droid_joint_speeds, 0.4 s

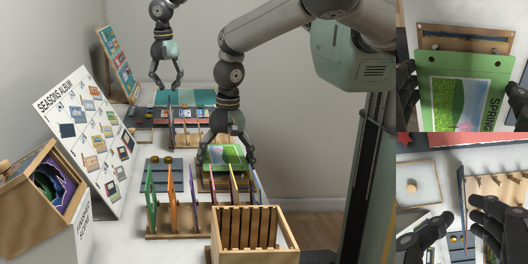R joints 127 4 -141 77 -51 49 -16, 613 -95 180, -7 1 -100, -100 4 7, 20, tips 0 -20 145, 23 17 146, 0 18 146, -23 18 147. L joints 113 42 -125 117 -65 7 -21, 469 224 51, 0 0 -100, 100 -4 0, 115, tips 0 68 145, 23 -65 147, 0 -65 147, -23 -65 147. Torso joints 724. Base. Camera 628 1124 471, -9 -93 -35, -100 9 1

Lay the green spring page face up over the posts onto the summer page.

[0.00, 0.00, 0.00, 0.00, 0.00, 0.00, 0.00, 0.84, 0.000, 0.000, 0.000, 0.000, 0.000, 0.000, 0.000, 0.000, 0.000, 0.000, 0.000, 0.000, 0.00, 0.07, -0.02, 0.00, 0.02, -0.03, -0.09, 0.20, 0.000, 0.000, 0.000, 0.000, 0.000, 0.000, 0.000, 0.000, 0.000, 0.000, 0.000, 0.000, 0.000, 0.000, 0.000, 0.000]
